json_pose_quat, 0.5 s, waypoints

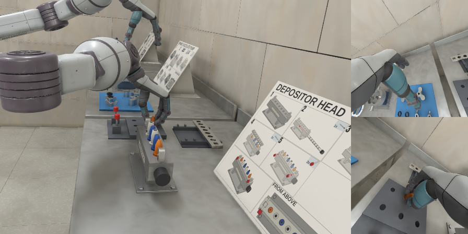R 758 -365 41, 0 0 -100, 94 -33 0, 10, tips 21 41 154, 34 71 155, 9 72 155. L 820 -127 298, 0 0 -100, -100 0 0, 119, tips 21 13 152, 30 -130 154, 6 -130 154. Camera 207 -1337 399, 53 80 -29, 84 -53 9
{"right": {"position": [0.758, -0.365, 0.041], "rotation": [0.001, -0.817, -0.577, 0.000], "gripper": 0.010, "thumb": [0.021, 0.041, 0.154], "index": [0.034, 0.071, 0.155], "middle": [0.009, 0.072, 0.155]}, "left": {"position": [0.820, -0.127, 0.298], "rotation": [0.000, 0.707, -0.707, 0.000], "gripper": 0.119, "thumb": [0.021, 0.013, 0.152], "index": [0.030, -0.130, 0.154], "middle": [0.006, -0.130, 0.154]}}

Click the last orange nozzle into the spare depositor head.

{"right": {"position": [0.758, -0.365, 0.051], "gripper": 0.000, "thumb": [0.022, 0.056, 0.150], "index": [0.032, 0.065, 0.153], "middle": [0.008, 0.066, 0.152]}}
